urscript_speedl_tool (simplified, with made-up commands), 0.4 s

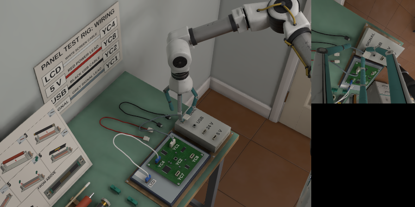R 107 1354 1049, 10 99 -7, 76 -12 -64, 47, tips 0 -51 199, 18 7 201, -18 10 202. Base. Camera 1437, 0 78 63, 100 0 0

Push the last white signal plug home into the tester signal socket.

speedl(in_tool([0.000, 0.000, 0.000, 0.00, 0.00, 0.00]), a=5)
rq_move(211)
set_thumb([0.000, 0.000, 0.000])
set_index([-0.036, -0.020, -0.012])
set_middle([0.034, -0.022, -0.013])
set_base([0.000, 0.000, 0.000])
